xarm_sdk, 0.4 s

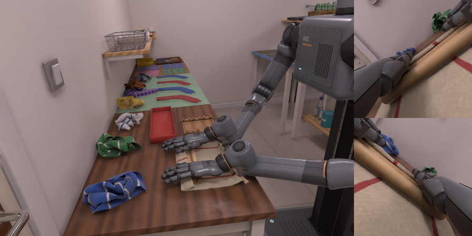R 601 -40 768, 44 2 -90, 90 3 44, 28, tips 59 103 74, 33 143 96, 6 153 101, -22 144 97. L 598 142 771, 44 1 -90, -90 -3 -45, 28, tips 58 -103 74, 33 -143 97, 6 -153 101, -22 -144 97. Base. Camera 632 783 1325, -1 -91 -41, -100 5 -8
right.set_servo_cartesian([601.1, -40.3, 767.7, 153.6, -0.1, 91.9])
right.set_gripper_position(252)
right.move_thumb(59.0, 103.1, 73.8)
right.move_index(33.4, 142.9, 96.1)
right.move_middle(5.6, 153.0, 101.1)
right.move_ring(-21.9, 144.5, 96.7)
left.set_servo_cartesian([598.1, 141.5, 770.9, -153.6, 0.0, -88.3])
left.set_gripper_position(249)
left.move_thumb(58.2, -103.2, 73.8)
left.move_index(33.3, -142.7, 96.6)
left.move_middle(5.6, -153.0, 101.2)
left.move_ring(-21.9, -144.1, 97.0)
base.move(0.0, 0.0, 0.0)

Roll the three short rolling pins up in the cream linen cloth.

right.set_servo_cartesian([601.3, -40.0, 765.3, 153.6, 0.0, 91.9])
right.set_gripper_position(247)
right.move_thumb(58.5, 103.3, 73.9)
right.move_index(33.6, 142.9, 96.7)
right.move_middle(5.6, 152.5, 101.5)
right.move_ring(-21.9, 143.9, 97.5)
left.set_servo_cartesian([598.2, 141.6, 769.8, -153.6, 0.0, -88.3])
left.set_gripper_position(248)
left.move_thumb(58.7, -102.8, 74.3)
left.move_index(33.1, -142.1, 96.5)
left.move_middle(5.6, -152.6, 101.8)
left.move_ring(-22.1, -144.6, 96.7)
